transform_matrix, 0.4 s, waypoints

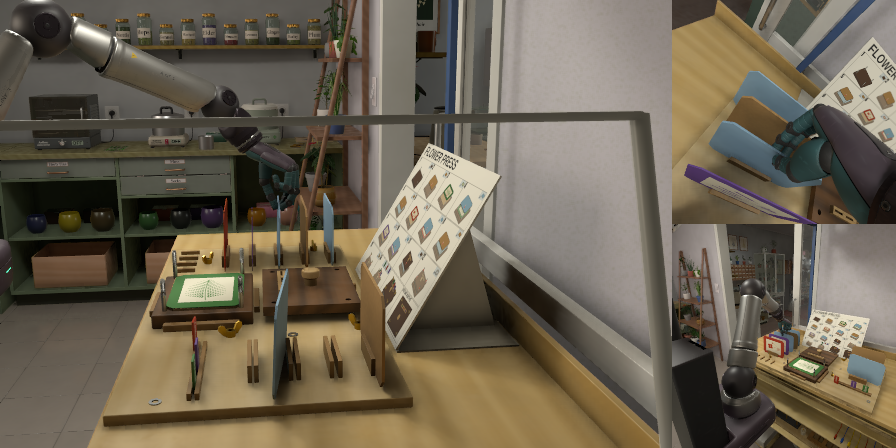R 650 270 137, 0 0 -100, 100 1 0, 0, tips 15 38 124, 24 52 125, 6 52 125, -10 41 64, -21 39 58. Base. Camera 615 -1172 427, 10 97 -23, 99 -11 -1
matrix: -0.011 1.000 0.003 0.650 1.000 0.011 -0.001 0.270 -0.001 0.003 -1.000 0.137; gripper: 0.000; thumb: 0.015 0.038 0.124; index: 0.024 0.052 0.125; middle: 0.006 0.052 0.125; ring: -0.010 0.041 0.064; little: -0.021 0.039 0.058
base: 0.000 0.000 0.000

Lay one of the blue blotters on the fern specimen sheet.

matrix: -0.015 1.000 0.003 0.651 1.000 0.015 -0.001 0.266 -0.001 0.003 -1.000 0.163; thumb: 0.016 0.049 0.121; index: 0.023 0.048 0.123; middle: 0.005 0.045 0.123; ring: -0.010 0.041 0.060; little: -0.020 0.039 0.055
